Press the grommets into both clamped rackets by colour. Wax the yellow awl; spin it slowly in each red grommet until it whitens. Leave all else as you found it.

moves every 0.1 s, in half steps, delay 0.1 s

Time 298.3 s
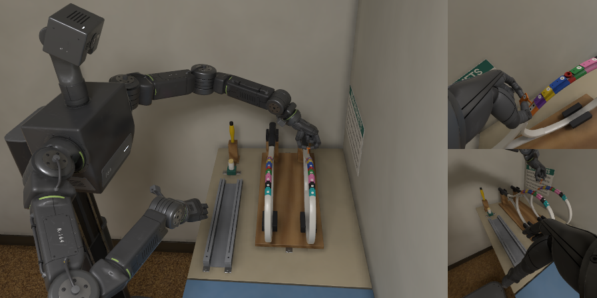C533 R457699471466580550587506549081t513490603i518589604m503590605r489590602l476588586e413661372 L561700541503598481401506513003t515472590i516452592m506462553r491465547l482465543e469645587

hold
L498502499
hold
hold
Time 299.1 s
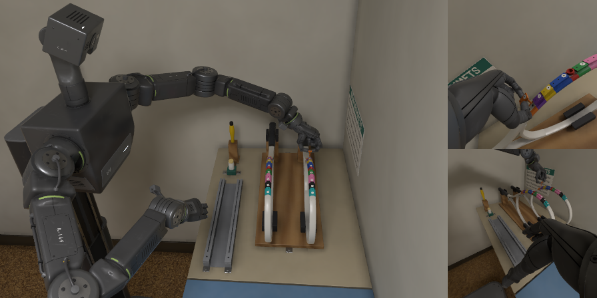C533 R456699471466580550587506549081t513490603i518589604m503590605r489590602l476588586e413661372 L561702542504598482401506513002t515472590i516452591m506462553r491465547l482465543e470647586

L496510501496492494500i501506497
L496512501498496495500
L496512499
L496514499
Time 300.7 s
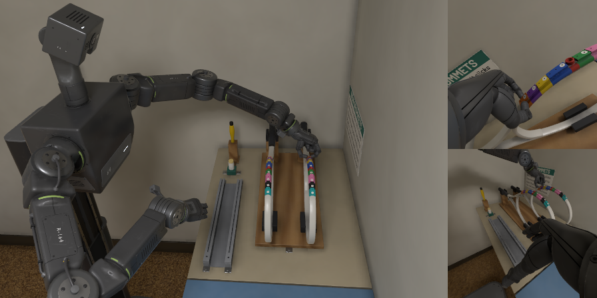C533 R456699471466580550587506550081t513490603i518589604m503590605r489590602l476588586e413661372 L561709542508598480401510509002t515472590i515452591m506462553r491464547l482465543e469650585

Lt500501500i500499500
Lt500502500
Lt500502500i500498499
Lt500503500
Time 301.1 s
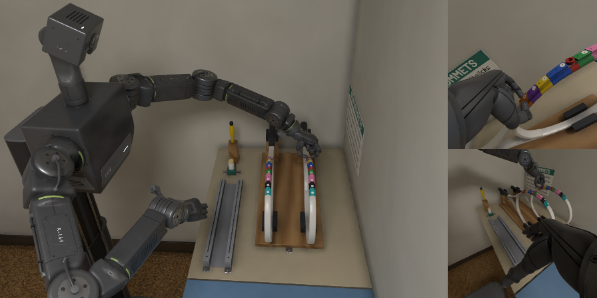C533 R456699471466580550587506549081t513490603i518589604m503590605r489590602l476588586e413661372 L561709542508598480401509509004t515473590i515451592m506462553r491464547l482465543e469650585

Lt500505501i499494500m500500501r500501501l500501501
Lt499506501m500501505r500501504l500500502
Lt499503501m500502506r500501503l500501503
Lt500499500m500501506r500502503l501503503
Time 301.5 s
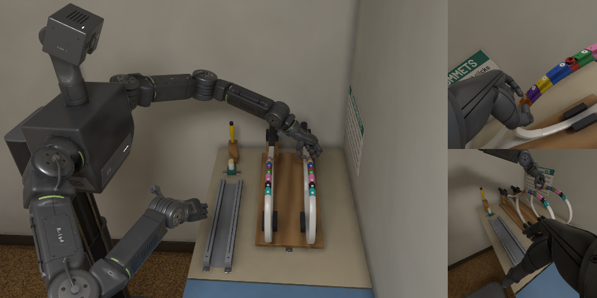C533 R456699471466580550587506550081t513490603i518589604m503590605r489590602l476588586e413661372 L561709542508598480401509509010t515477590i515447591m506462553r491465548l481465544e469650585

Lm500500505r500501504l501502504
L497496501
L497492501r500499503l500500502
L497482501r500500502l500500501
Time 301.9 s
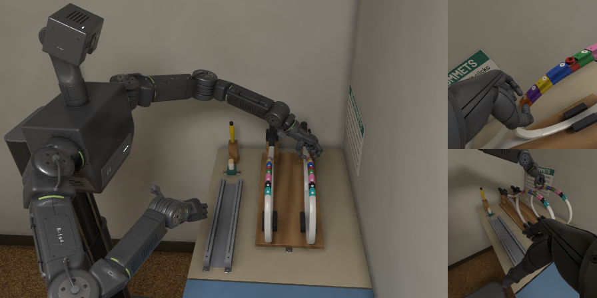C533 R456699471466580550587506549081t513490603i518589604m503590605r489590602l476588586e413661372 L561709542508598480401509509011t514477590i514444592m506464561r491466553l482468548e469650585

L496474499l500500501
L496472499
L496474499
hold
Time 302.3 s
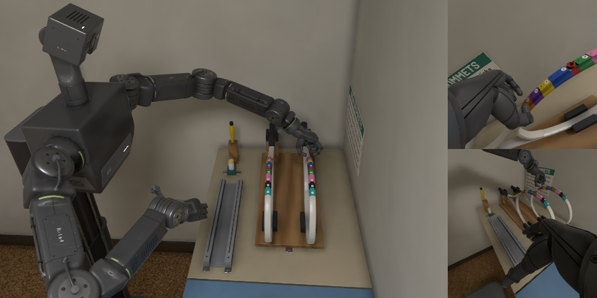C533 R456699471466580550587506550081t513490603i518589604m503590605r489590602l476588586e413661372 L561706542508598480401510509011t515477590i514444592m506463562r491466555l482467550e469649586

hold
hold
hold
hold
Lt511495502i500493503m499500505r500500501
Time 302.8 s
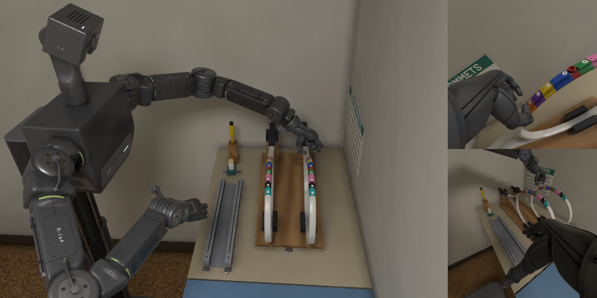C533 R456699471466580550587506549081t513490603i518589604m503590605r489590602l476588586e413661372 L561704542508598480401510509011t515477590i514444592m506463562r491466556l482467550e469648587

Lt530480500i500473508m498491527r500500514l501501504
Lt538465490i501452501m498455543r497477540l498494524
Lt529455478i505446486m498419523r494434538l490464537
Lt505453471i507464482m500420494r494418512l481437520
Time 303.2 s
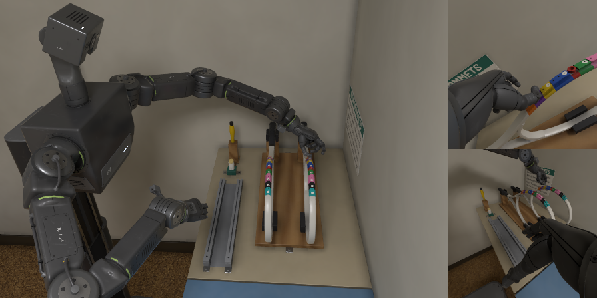C533 R456699471466580550587506550081t513490603i518589604m503590605r489590602l476588586e413661372 L561704542508598480401510509013t544460591i514416600m504452593r491465575l484468558e469648587

Li507485487m501452480r497437486l486441499
Lt489484489i504498497m501489492r500480490l495471491
Lt497500502i499507507m500506505r500497497l500491494
Lt497511508i493530519m499536517r501520511l501504502
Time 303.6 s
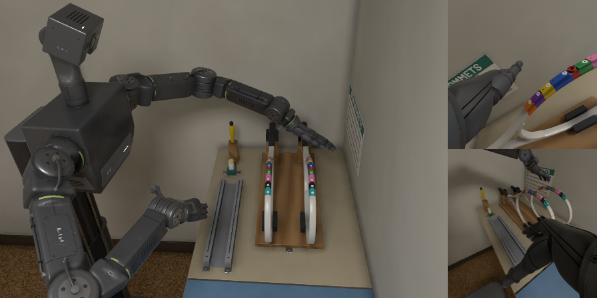C533 R456699471466580550587506550081t513490603i518589604m503590605r489590602l476588586e413661372 L561704542508598480401509509023t551414562i522382585m503374589r485384587l466405579e469648587

Lt491523512i492558521m500572501r503556509l506532509
Lt481533507i496564511m502575470r505576480l513559493
Lt473538497i500543501m502547461r505557460l513554471
Lt480526495i501520497r502523461l516525464
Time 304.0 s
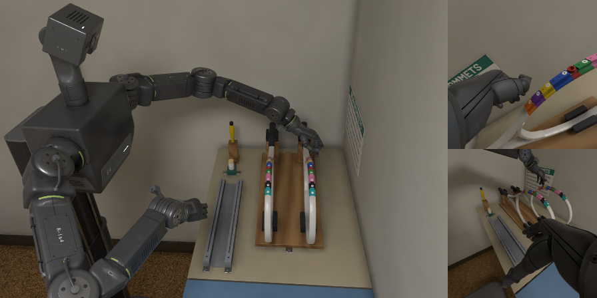C533 R456699471466580550587506550081t513490603i518589604m503590605r489590602l476588586e413661372 L561704542508598480401509509000t535441574i514446608m504457582r490456585l469456580e469648587

Lt488515495l506504481
Li500503499m500501495r500500493l500500493
L498496499502500501500t497503499i500503499m501500496l500500497
L496488499511502504500i500504499
